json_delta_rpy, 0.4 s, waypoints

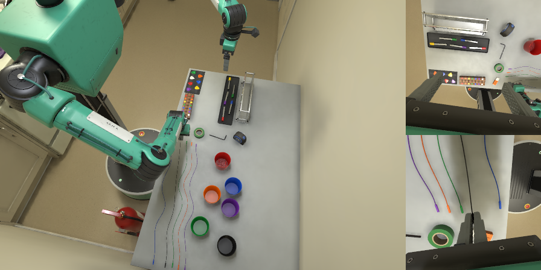R 385 1 60, 1 0 -100, -98 -20 -1, 4. L 556 273 428, 0 0 -100, 0 -100 0, 110. Camera 656 -499 1182, -13 44 -89, 96 28 0

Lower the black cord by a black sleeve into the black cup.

{"right": {"position": {"x": -6.0, "y": 21.9, "z": 136.6}, "rotation": {"roll": -0.5, "pitch": -0.1, "yaw": 0.8}, "grip": 0.00}, "left": {"position": {"x": -0.1, "y": 0.2, "z": 0.2}}}
